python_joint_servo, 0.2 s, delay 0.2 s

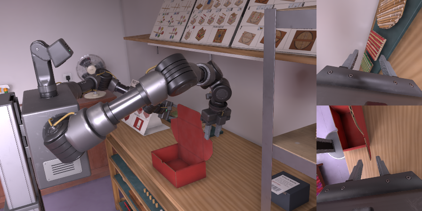R joints 119 18 -129 74 -53 45 -121, 625 -172 225, -5 28 -96, 100 8 -2, 40. L joints 95 47 -126 85 -10 -39 -146, 759 433 115, 88 17 -45, -45 -8 -89, 62. Torso joints 690. Base. Camera 38 -1128 720, 34 89 -30, 92 -38 -9
right.servo_j([2.080, 0.306, -2.255, 1.295, -0.926, 0.789, -2.104])
right.gripper.move(0.040)
left.servo_j([1.659, 0.819, -2.202, 1.483, -0.174, -0.674, -2.548])
left.gripper.move(0.062)
torso.move(0.690)
base.move(0.000, 0.000, 0.000)

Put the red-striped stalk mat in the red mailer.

right.servo_j([2.079, 0.304, -2.255, 1.293, -0.926, 0.789, -2.103])
left.servo_j([1.568, 0.778, -2.234, 1.356, -0.010, -0.641, -2.594])
